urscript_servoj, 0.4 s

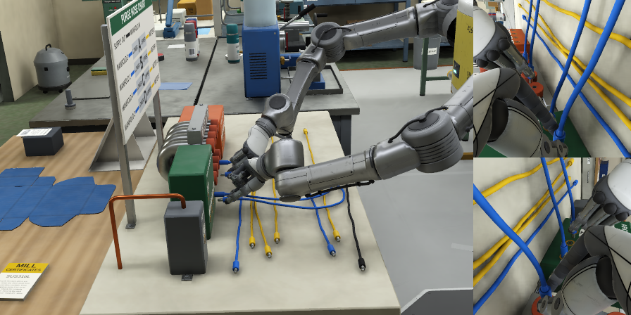R joints 79 25 -107 70 -3 -14 42, 789 81 60, 76 -3 -65, 0 100 -4, 2, tips 16 37 135, 17 62 135, 7 49 68, -11 47 60. L joints 52 54 -69 70 -48 20 53, 787 240 59, 77 2 -64, 1 100 4, 3, tips 16 -35 135, 18 -59 136, 7 -49 68, -11 -47 60. Torso joints 766. Base. Camera 702 1628 724, 4 -93 -37, -100 -2 -5
servoj([1.3824, 0.4332, -1.8591, 1.2187, -0.0545, -0.2471, 0.7326]) # right
rq_move(250) # right
set_thumb([0.016, 0.037, 0.135]) # right
set_index([0.017, 0.062, 0.135]) # right
set_middle([0.007, 0.049, 0.068]) # right
set_ring([-0.011, 0.047, 0.060]) # right
servoj([0.9021, 0.9437, -1.2029, 1.2175, -0.8425, 0.3413, 0.9227]) # left
rq_move(247) # left
set_thumb([0.016, -0.035, 0.135]) # left
set_index([0.018, -0.059, 0.136]) # left
set_middle([0.007, -0.049, 0.068]) # left
set_ring([-0.011, -0.047, 0.060]) # left
set_torso([0.766])
set_base([0.000, 0.000, 0.0000])

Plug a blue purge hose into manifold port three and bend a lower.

servoj([1.3635, 0.4174, -1.8470, 1.1802, -0.0619, -0.2289, 0.7227]) # right
rq_move(255) # right
set_thumb([0.018, 0.053, 0.130]) # right
set_index([0.019, 0.048, 0.130]) # right
set_middle([0.007, 0.048, 0.068]) # right
servoj([0.8922, 0.9174, -1.1847, 1.1805, -0.8306, 0.3598, 0.8865]) # left
rq_move(255) # left
set_thumb([0.017, -0.052, 0.130]) # left
set_index([0.020, -0.043, 0.129]) # left
set_base([0.000, 0.000, 0.0001])
